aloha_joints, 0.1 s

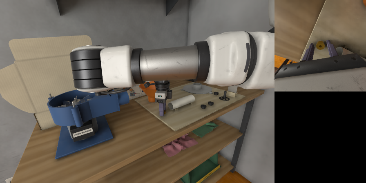R joints -57 90 102 123 -84 -80 -107, 636 -25 24, -1 0 -100, 66 -75 -1, 42. Torso joints 641. Base. Camera 186 326 362, 84 -40 -36, -46 -88 -9
[-0.999, 1.574, 1.783, 2.147, -1.464, -1.399, -1.874, 0.39, 0.641, 0.000, 0.000, 0.000]

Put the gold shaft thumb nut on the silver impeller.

[-0.999, 1.572, 1.786, 2.145, -1.460, -1.398, -1.873, 0.02, 0.641, 0.000, 0.000, 0.000]
